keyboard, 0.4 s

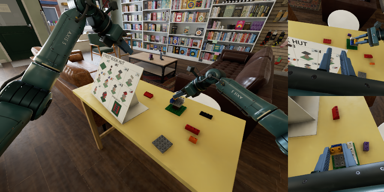R 182 346 539, -53 71 45, 64 0 76, 30. L -69 112 524, 51 71 49, 68 1 -73, 22. Base. Camera 453, 0 55 84, 100 0 0

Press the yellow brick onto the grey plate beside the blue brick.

R> f6 s2 x30
